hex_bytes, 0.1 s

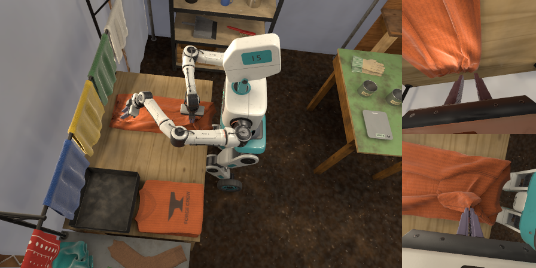R 24 1419 815, 1 99 10, 100 0 -8, 4. L -384 1395 831, -61 79 5, -8 0 -100, 32. Base. Camera 2304, 5 89 45, 100 -6 0

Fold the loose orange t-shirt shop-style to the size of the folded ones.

82D80A7D98017A1801F57800800800800800800BF9800800800
